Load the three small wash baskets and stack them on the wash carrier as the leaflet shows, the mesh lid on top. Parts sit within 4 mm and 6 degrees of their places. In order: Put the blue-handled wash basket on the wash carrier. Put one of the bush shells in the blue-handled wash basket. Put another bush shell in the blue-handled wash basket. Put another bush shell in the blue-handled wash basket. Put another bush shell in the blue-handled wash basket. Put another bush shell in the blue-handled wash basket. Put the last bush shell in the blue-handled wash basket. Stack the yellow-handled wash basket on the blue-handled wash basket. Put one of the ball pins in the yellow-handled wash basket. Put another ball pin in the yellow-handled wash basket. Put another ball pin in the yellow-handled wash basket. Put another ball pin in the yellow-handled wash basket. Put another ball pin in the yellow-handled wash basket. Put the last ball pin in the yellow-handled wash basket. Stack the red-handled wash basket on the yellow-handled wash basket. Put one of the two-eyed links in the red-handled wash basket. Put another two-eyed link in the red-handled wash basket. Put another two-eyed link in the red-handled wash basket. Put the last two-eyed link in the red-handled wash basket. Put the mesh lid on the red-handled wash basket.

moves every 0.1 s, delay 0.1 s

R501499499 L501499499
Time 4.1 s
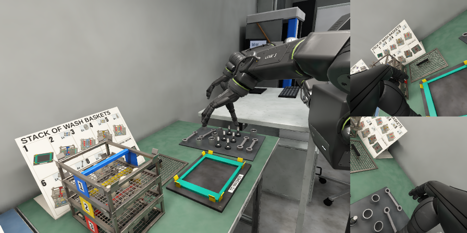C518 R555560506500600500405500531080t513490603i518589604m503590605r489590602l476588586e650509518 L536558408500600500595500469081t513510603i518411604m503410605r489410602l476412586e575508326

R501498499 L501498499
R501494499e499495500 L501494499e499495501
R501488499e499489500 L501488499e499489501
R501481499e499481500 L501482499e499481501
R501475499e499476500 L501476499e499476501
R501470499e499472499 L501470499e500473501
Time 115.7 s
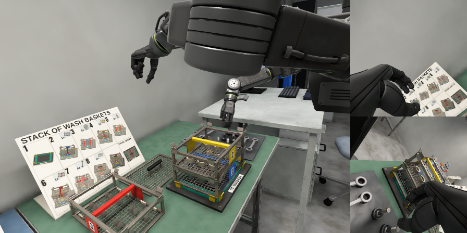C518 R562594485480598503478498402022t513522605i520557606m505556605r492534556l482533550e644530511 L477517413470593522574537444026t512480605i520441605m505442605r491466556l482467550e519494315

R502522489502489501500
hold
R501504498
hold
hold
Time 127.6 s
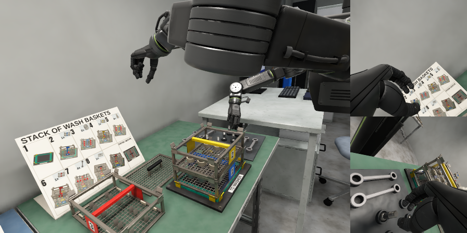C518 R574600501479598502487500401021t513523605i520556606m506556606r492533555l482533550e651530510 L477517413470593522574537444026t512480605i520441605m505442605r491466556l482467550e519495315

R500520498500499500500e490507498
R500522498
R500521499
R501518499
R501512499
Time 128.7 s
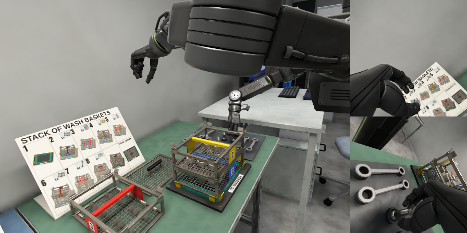C518 R574610500479598502488500401018t513524605i519555606m506554606r492533555l482533550e647534509 L477517413470593522574537444026t512480605i520441605m505442605r491466556l482467550e519494315

Rt500505500i500494500m500494500
Rt500505500i500494500m500494500
Rt500505500i500494500m500494500
Rt500503499i500498499m500498499
Rt500508497i499497498m499497497r500501499l500500499
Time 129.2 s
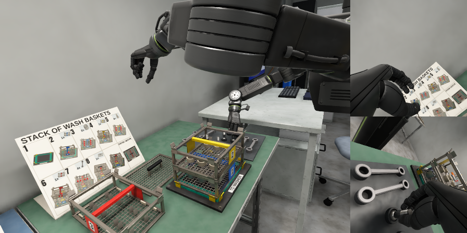C518 R574610500479598502488500401007t513528605i520548606m506548607r492533555l482533550e648534509 L477517413470593522574537444026t512480605i520441605m505442605r491466556l482467550e519494315

R501498500t501511496i499496498m499496497r500500497l500500498
R501487500l501500498
R501472500i499494498m500494498r500500498l501500498
R501455499r500500498l501500498
R501444499t500508498i499495498m500495498r500500498l500500498
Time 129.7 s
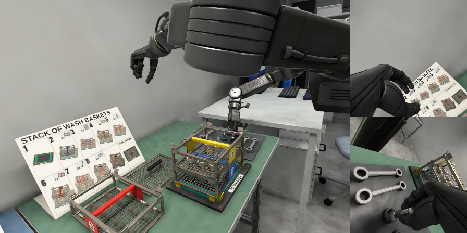C518 R574603500479598502488500401006t513529604i520548606m505548606r492534552l483533547e650531510 L477517413470593522574537444026t512480605i520441605m505442605r491466556l482467550e519494315

R501436499t500509497r500500498l500500498e511472508 L501499499
R501435499t500510497m500495497r500500498l500500498
R501440499r500500498
R500450498t501510497r500501498l500500498
R494465491
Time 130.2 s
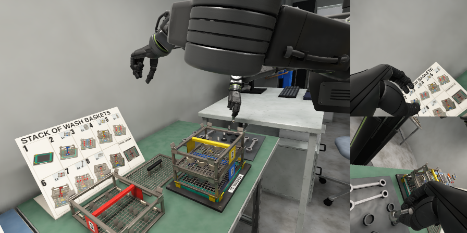C518 R574578500479598503488500401006t513529604i520547605m506548605r492534549l482533545e655521513 L477517413470593522574537444026t512480605i520441605m505442605r491466556l482467550e519494316

R486478481
R476487467500500500500
R468490456r499501499l500501499
R463491447e463503500
R461491442e457503498
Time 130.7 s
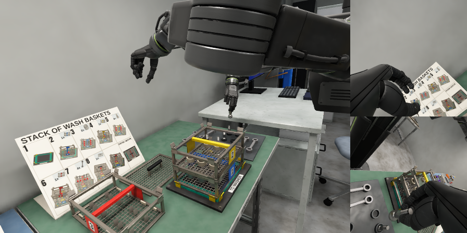C518 R566572489479598503488501401006t513529604i520547605m506548605r492535548l482534543e650521513 L477517413470593522574537444026t512480605i520441605m505442605r491466556l482467550e519494316

R461490440500500501500e454501496
R460490440e450502493
R459489441e448501490
R458490443e443502485
R456490444e442500481
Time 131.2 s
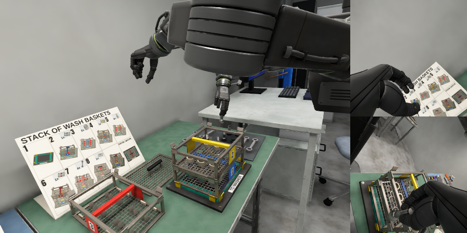C518 R547568462479598503488501401006t513529604i520547605m506548605r491535547l482534543e626521510 L476517413470593522574537444026t512480605i520441605m505442605r491466556l482467550e519494316

R454491445
R452491447
R451492448
R451493449e444497462
R451495449e446497457
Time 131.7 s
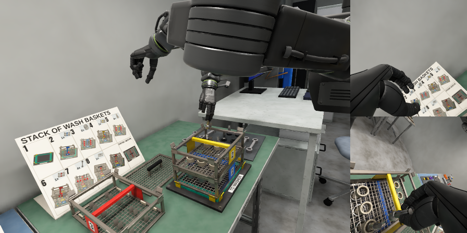C518 R527565440480598503488500401006t513529604i520547605m506548605r491535547l482534543e601521497 L476517413470593522574537444026t512480605i520441605m505442605r491466556l482467550e519494315

R455498452e452497456
R461502457e460500457
R472507468500501501500
R482512479
R492523490
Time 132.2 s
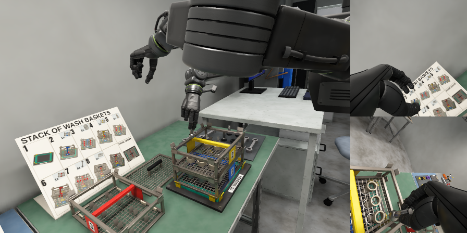C518 R513566424480598503488501401006t513529604i520547605m506548605r491535547l482534543e587520483 L476517413470593522574537444026t512480605i520441605m505442605r491466556l482467550e519494316

R498532496
R501535500
R501532500
R502521500
hold
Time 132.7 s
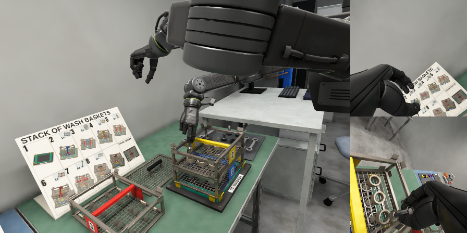C518 R511579422479598503488500401006t513529604i520547605m506548605r491535547l482534543e586528477 L476517413470593522574537444026t512480605i520441605m505442605r491466556l482467550e519494316

hold
hold
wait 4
R502499501
hold
hold
